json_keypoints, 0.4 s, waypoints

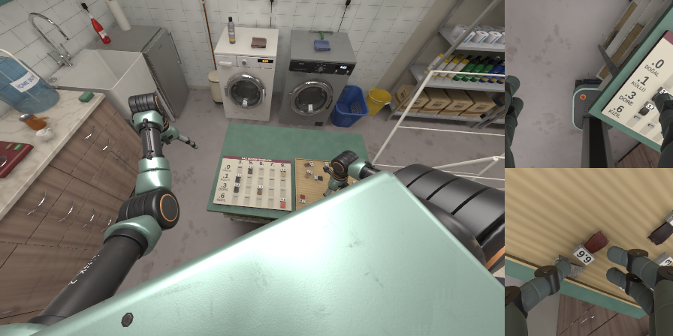R 225 -501 73, -21 -11 -97, 13 -99 9, 35, tips 0 -26 146, 12 25 147, -12 25 146. L 615 91 252, 0 0 -100, 0 -100 0, 126, tips 0 75 145, 12 -74 147, -12 -74 147. Base. Head -24 60. Camera 114 -30 830, 45 -20 -87, -41 -91 0
{"right": {"points": [250.4, -487.3, 189.4, 221.9, -473.8, 70.5, 229.0, -527.7, 75.2], "thumb": [0.0, -26.4, 145.6], "index": [11.5, 25.5, 147.0], "middle": [-11.5, 24.9, 146.3]}, "left": {"points": [615.1, 90.6, 371.6, 614.9, 17.8, 251.5, 614.7, 163.9, 251.7], "thumb": [0.0, 75.1, 145.4], "index": [11.5, -74.1, 146.5], "middle": [-11.5, -74.1, 146.5]}, "base": [0.0, 0.0, 0.000], "head": [-0.419, 1.048]}

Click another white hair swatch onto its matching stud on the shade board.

{"right": {"points": [211.7, -584.9, 179.3, 174.8, -589.0, 61.9, 207.1, -633.0, 66.1], "thumb": [0.0, -26.8, 145.5], "index": [11.5, 25.6, 147.0], "middle": [-11.5, 24.3, 146.4]}, "left": {"points": [615.1, 91.0, 371.4, 614.8, 18.0, 251.3, 614.7, 164.1, 251.4]}, "base": [-0.1, 0.0, 0.000]}
